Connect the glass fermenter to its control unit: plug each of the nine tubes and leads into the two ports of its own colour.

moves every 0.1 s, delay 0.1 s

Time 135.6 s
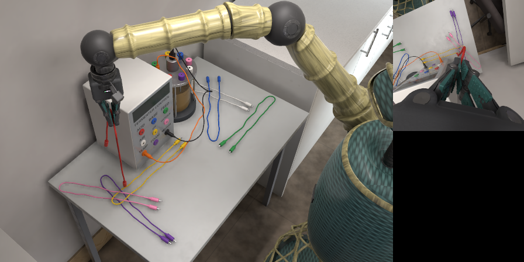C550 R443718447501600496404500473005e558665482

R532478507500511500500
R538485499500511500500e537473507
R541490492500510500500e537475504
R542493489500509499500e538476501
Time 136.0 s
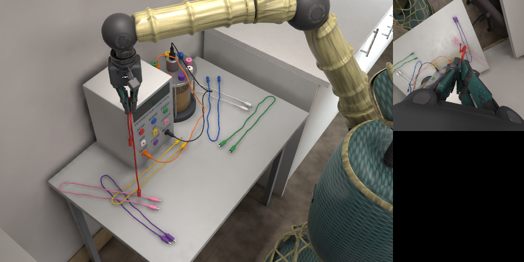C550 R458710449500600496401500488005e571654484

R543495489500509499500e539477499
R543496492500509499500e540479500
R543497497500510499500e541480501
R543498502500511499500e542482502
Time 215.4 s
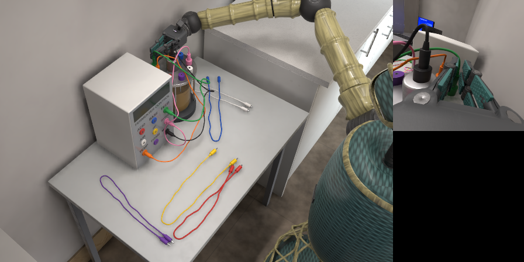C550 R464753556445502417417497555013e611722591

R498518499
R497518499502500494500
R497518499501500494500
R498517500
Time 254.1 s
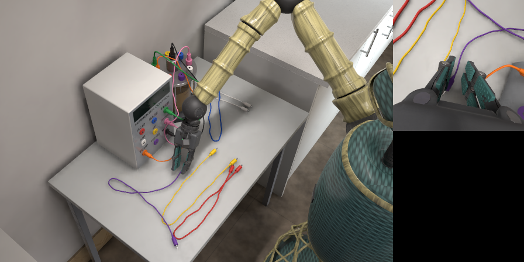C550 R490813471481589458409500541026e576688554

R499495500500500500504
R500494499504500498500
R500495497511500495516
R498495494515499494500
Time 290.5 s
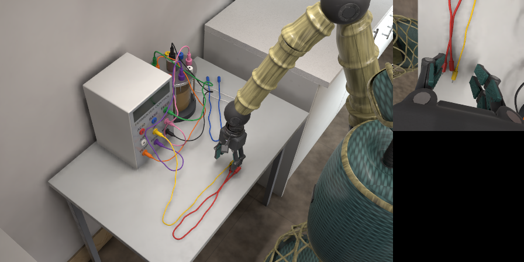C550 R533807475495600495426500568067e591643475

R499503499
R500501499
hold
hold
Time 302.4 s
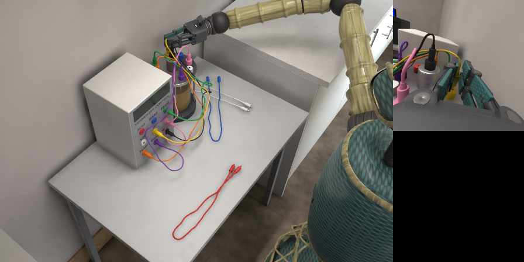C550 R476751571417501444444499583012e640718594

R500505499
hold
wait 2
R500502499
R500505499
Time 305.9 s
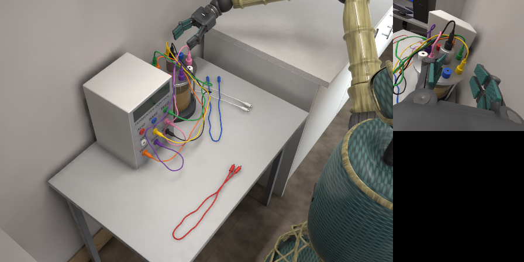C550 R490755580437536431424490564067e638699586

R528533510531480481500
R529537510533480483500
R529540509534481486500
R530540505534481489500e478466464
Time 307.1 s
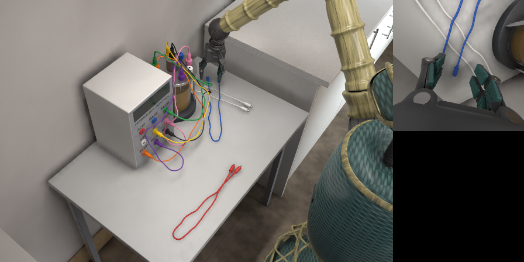C550 R518806587490600499401490491067e605666551

R500506498
R500503499
hold
hold
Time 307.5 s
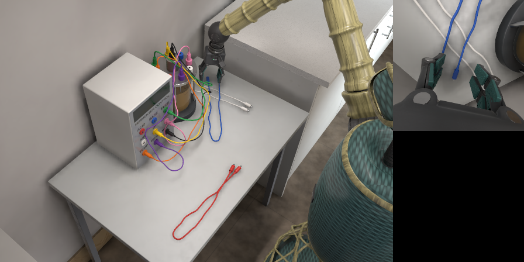C550 R518808587490599500401490491067e603668552

hold
R499503499500500500472
R499506500
R499507500500500499500
R499507499
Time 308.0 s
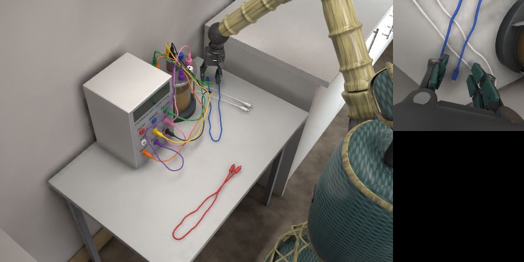C550 R518810587490599499401490491041e602668552

R499509499
R499511499
R499511500
R499509500
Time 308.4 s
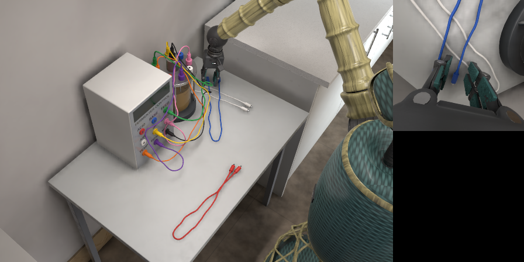C550 R517814587491600499401491491038e599670553

R499506499
R500503499
hold
hold
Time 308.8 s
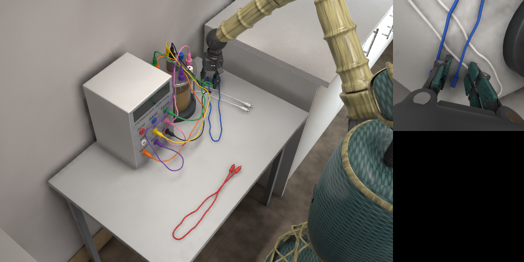C550 R517817587491600499401491491038e597672554

R500501500500500500490
R500501500500500500490
R500501500500500500462
hold
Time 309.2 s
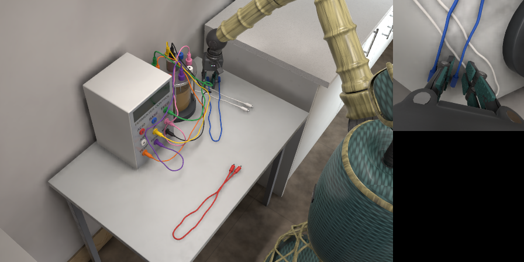C550 R516817587491600500401491491025e597672553

hold
hold
hold
hold
R501489500
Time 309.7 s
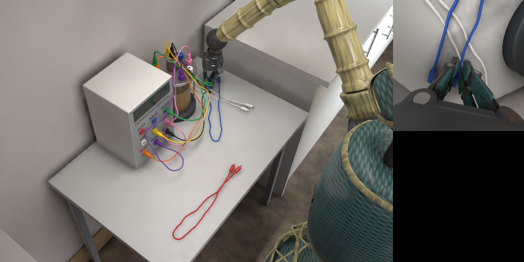C550 R516817587490600500401490491013e597672554

R502476499500500499500e513490496
R505463494499498498500e519484493
R510457488498497497500e523479488
R517455478497495495500e526476485
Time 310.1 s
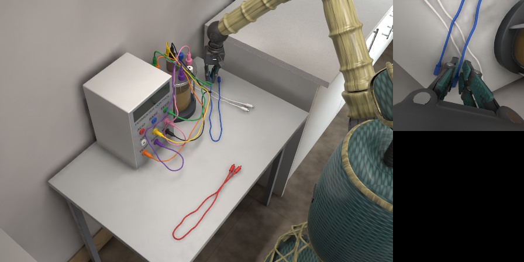C550 R518805586492600498401492489013e602668552

R523457467496493493500e528476483
R525462457495492492500
R524469450494491491500
R522476445493491490500
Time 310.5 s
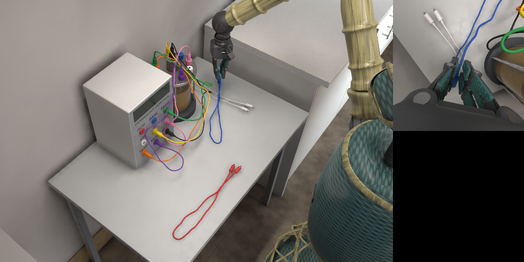C550 R528788570502600493402500479013e614657544

R519481443494491489500e506487482
R513484441495491490500e501488481
R507486439496490492500e496489479
R500489437497489495500e492490476
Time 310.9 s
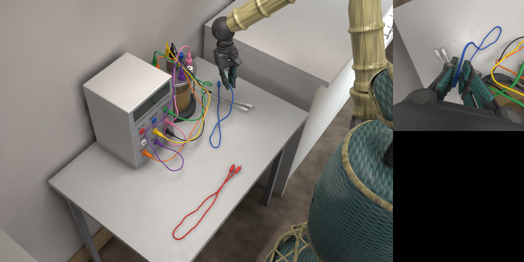C550 R534780546517598487407512466013e617650535

R493491437498489497500e488491475
R488492438500489498500e485493475
R483492440500488500500e483494475
R476492442500488503500e482495475
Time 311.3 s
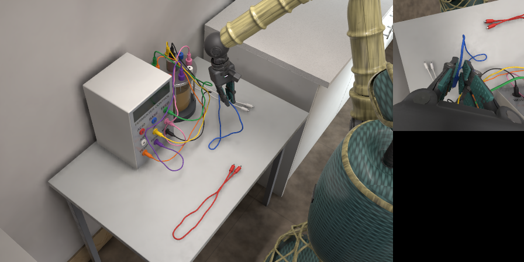C550 R531776519523597490414516451013e612646523

R471492444501488505500e482496475
R467493446501487506500e481498475
R464494449501487508500e480499476
R458495454501487509500e477502478
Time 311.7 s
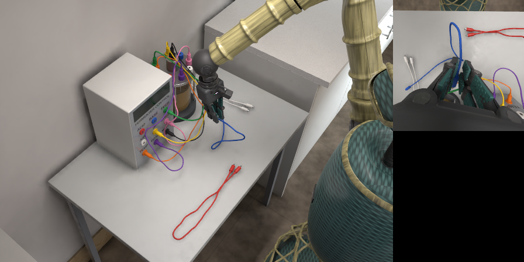C550 R518773496518598497424512435013e604644511

R453497460501487510500e474505480
R448501469501488510500e471509484
R447503478501489510500e470511489
R453503492500493508500e473513496
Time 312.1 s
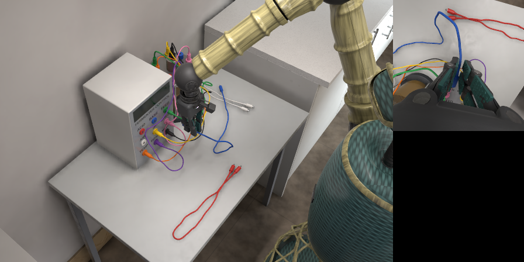C550 R497772481505600501437504423013e593645502

R461502504500496505500e478512502
R473501509500498503500e484510505
R482501509
R490500506
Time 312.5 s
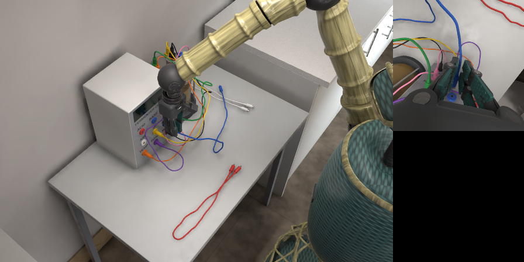C550 R482773482499600502441501419013e583650502

R495500503
hold
hold
hold
R502495498
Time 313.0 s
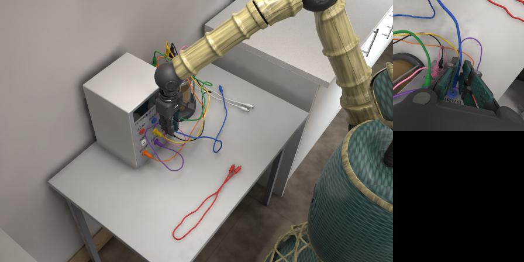C550 R480773484499600502441501419013e581652502

R504491497
R502490499
R497493501
R491497503
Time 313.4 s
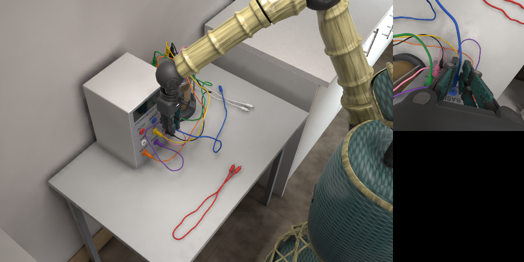C550 R481770483498600502441501419013e583650502

R487501503
R491504502
R497507500
R500508500
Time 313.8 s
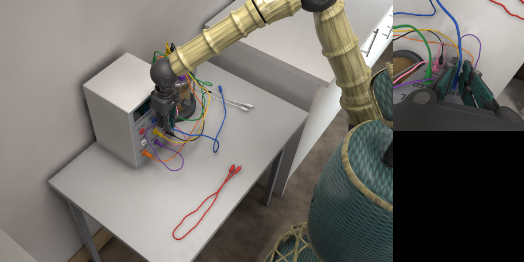C550 R477770484499600502441501419013e580652502

R500509500
hold
hold
hold
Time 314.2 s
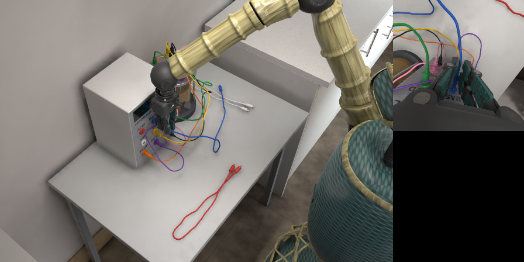C550 R477773484498600502441501419013e579653502

hold
hold
hold
R500501499501500501500
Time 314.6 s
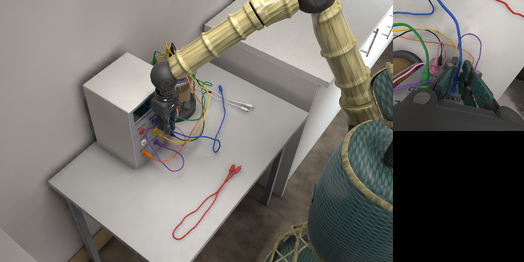C550 R477773484499600502441501419013e579653502

R500501499501500502500
R499501500
R497500502
R496500503
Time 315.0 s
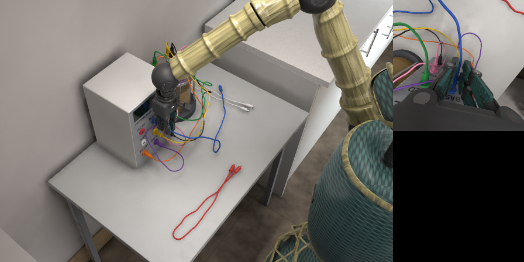C550 R477773484497600503441501419013e579652501

R495500503
R495501503501500501500
hold
R500500500500500500500
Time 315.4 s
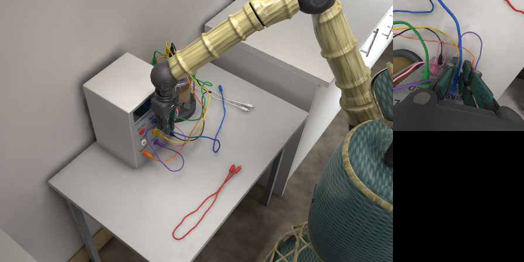C550 R476773485497600503441501419013e579653501

hold
hold
hold
hold
hold
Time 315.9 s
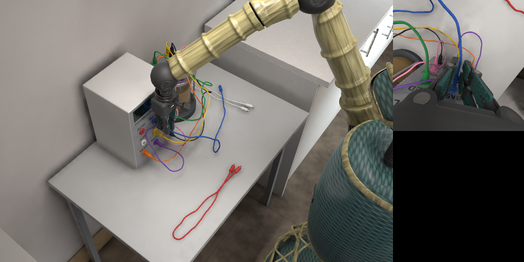C550 R476773485497600503441501419013e579653501

R498500501
R497499502
R496499502
R496498503501499501500
R496500503
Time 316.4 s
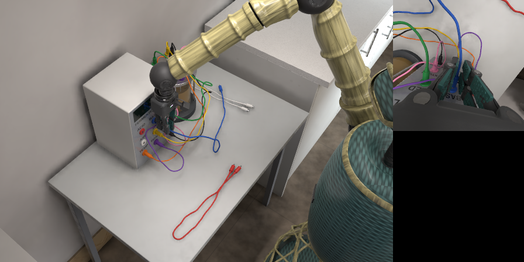C550 R476773485499600503441501420013e578653501

R496501503
R496502503
R496503502
R495502502
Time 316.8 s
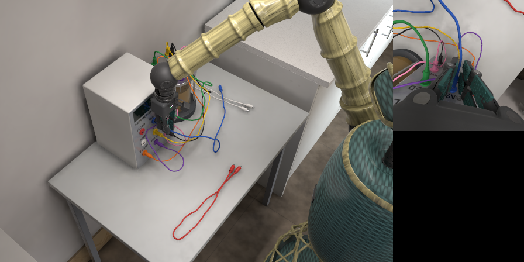C550 R476773485498600503441501419013e578653501

R495500501
hold
R496500502
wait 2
R494500504
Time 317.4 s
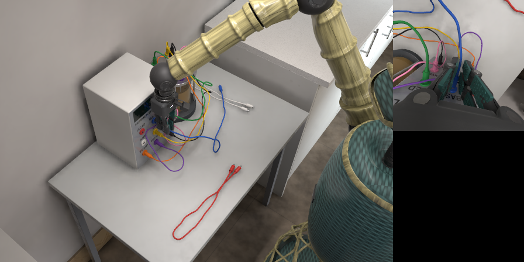C550 R476773485498600503441502419013e578653501

R492500506
R490500507501500502500
R488501508501500503500
R486501509
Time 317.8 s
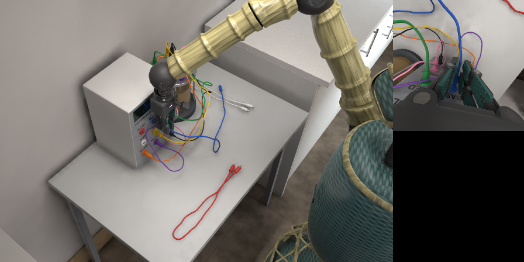C550 R476773485499600503441502419013e577654501

R485500510
R487499507501501503500
hold
R488498507
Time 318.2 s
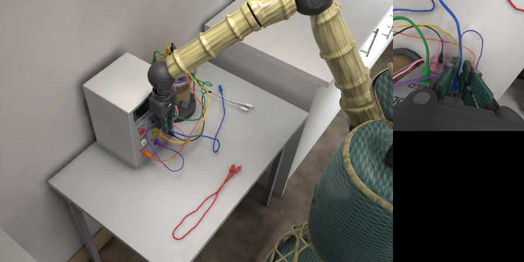C550 R475773486499600503440501420013e577654501

R489497508501498503500
R489498508501497502500
R489500508
R489502507
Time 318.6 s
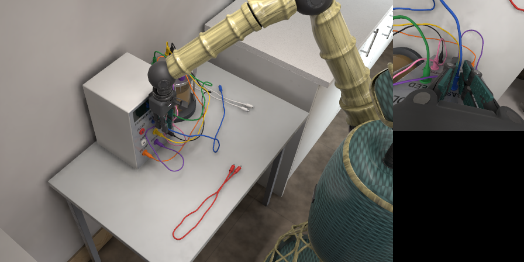C550 R475773486498600503442502419013e577654501

R489502507
R490503506500500500500
R490503505499501499500
R491502505
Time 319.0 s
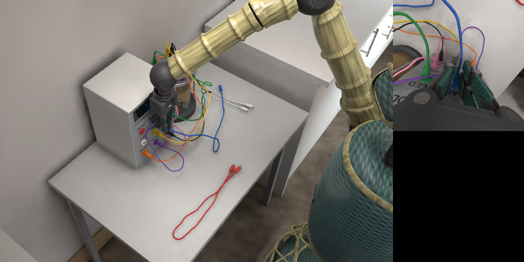C550 R474773487494600505441501419013e578653500

R492500505
hold
R492499504
R493499504499500497500
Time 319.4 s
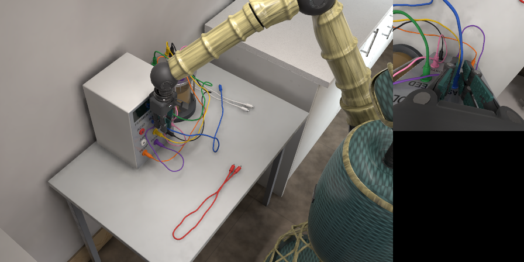C550 R474773487493600505441500419012e578653500

hold
hold
hold
R493499504
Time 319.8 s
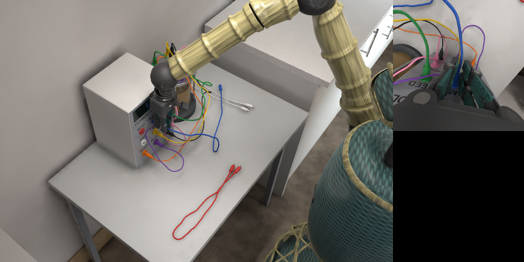C550 R474773487493600505441500419013e578653499

hold
hold
R496499502
R498499500
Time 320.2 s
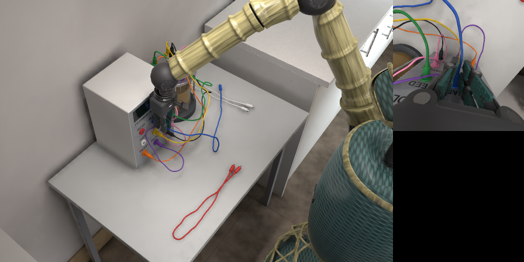C550 R474773487493600505441500419012e578653499

R500499499
R501499499498500497514
R501499499499500497500
hold
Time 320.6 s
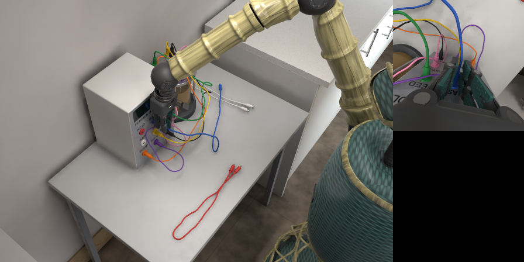C550 R474773487493600505441500420015e579652499

hold
hold
hold
R503490497
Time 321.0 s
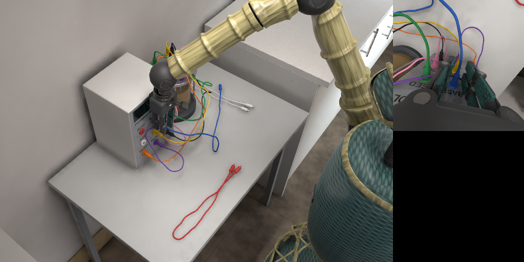C550 R474773487495600504441501419027e578653500

R506477496e513492502
R512467498500502499500e520488502
R518464505501504498540e525486500
R526470519501507495500
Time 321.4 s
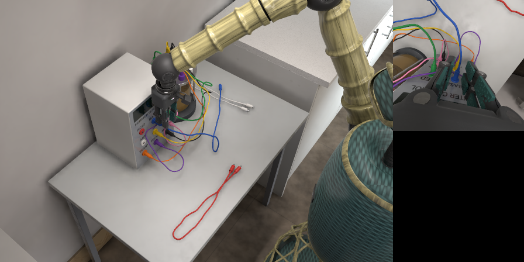C550 R478763486496600505439501421027e583649500

R533476534501511492500
R537482544501514490500
R538487550502515489500e520494512
R537493552501516490500e517497515
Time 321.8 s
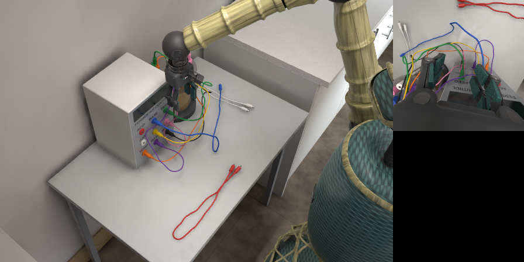C550 R492753501508599506427510432067e595644502

R535498554501516491500e516499517
R534503555501515493500
R533506555500514495500
R533508555500514497500
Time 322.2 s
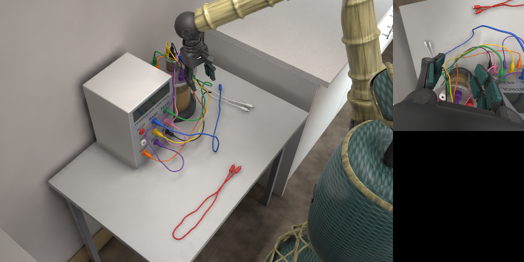C550 R508752524520598503415519450067e603644510

R533510556501514499500e518501521
R532515554502514501500e520502522
R530521553502514503500e519503522
R525530550502513505500e513506522
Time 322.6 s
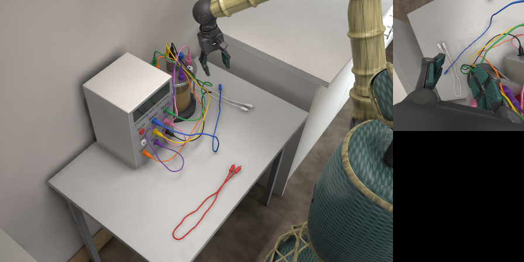C550 R522758548520598499407519469067e612644519

R519539545502512506500e507509523
R512548540503511507500e499512523
R507554535503511508500e491514523
R502557529503510507500e485516522
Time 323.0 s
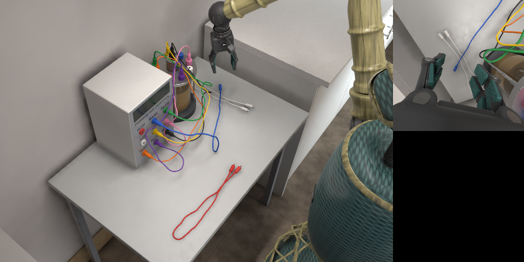C550 R529776567510599498401510487067e615648530

R500559523503508507500
R499555515502506505500
R500547508502503503500
R499534503501501502500
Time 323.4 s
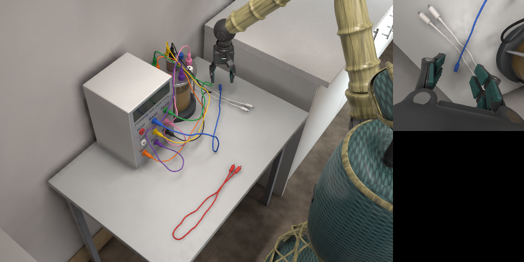C550 R530800575502600499400502498067e607656539

R500521500e490510508
R500511500e495505504
R500506500e497503502
Re498501501
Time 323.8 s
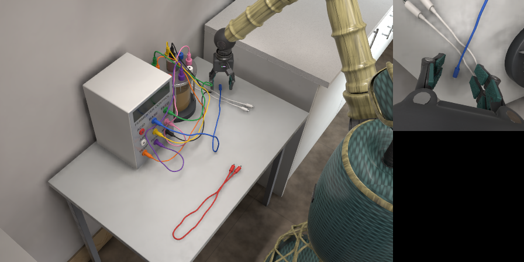C550 R530808576501600500400501498067e602661543

R500501499
hold
hold
R500501500498500500460
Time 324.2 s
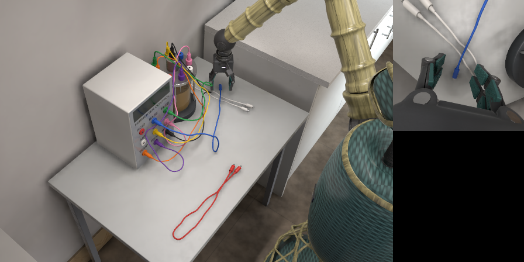C550 R530809576501600500400501498067e601661543

R500504501496500500460
R500506503495499500463
R500507502495499500500
R500508500
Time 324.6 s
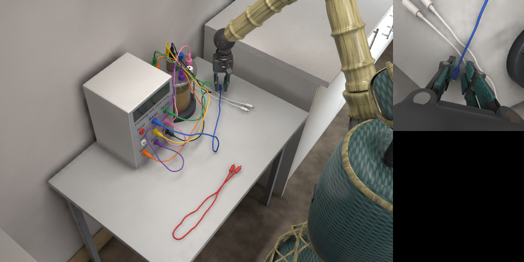C550 R530811577501600494400501498025e603664548

R500510499499500500500
R500510498
R500509499e497506504
R500506499e499504504
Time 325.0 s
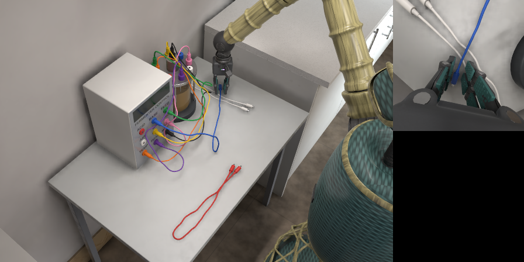C550 R529815576501600492400501497025e602667551

R500503499
hold
hold
R500501500500500500475
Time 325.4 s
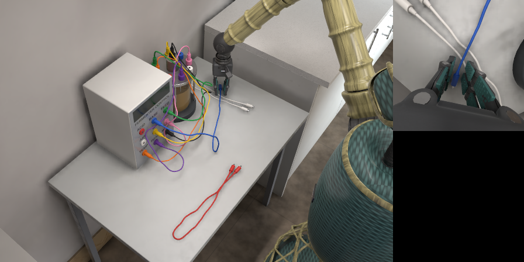C550 R530816576501600492400501497025e602668552

hold
hold
hold
hold
